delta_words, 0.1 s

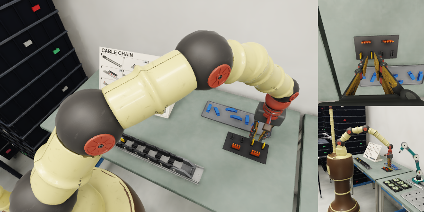R 359 754 463, -1 100 1, -90 -1 44, 22. Base. Camera 824, -6 75 66, 100 8 0

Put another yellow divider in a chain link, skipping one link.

R left 1 down 3 tipaway 0
